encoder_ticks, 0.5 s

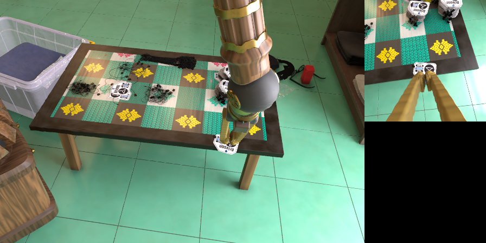R joints 45 67 94 56 32 -141, 745 -531 77, 31 31 -90, 70 -71 0, 1. Camera 237 -897 737, 47 53 -71, 78 -63 4
2561,2807,3119,2685,2408,443,1

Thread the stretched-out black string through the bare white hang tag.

2560,2812,3116,2689,2406,440,5
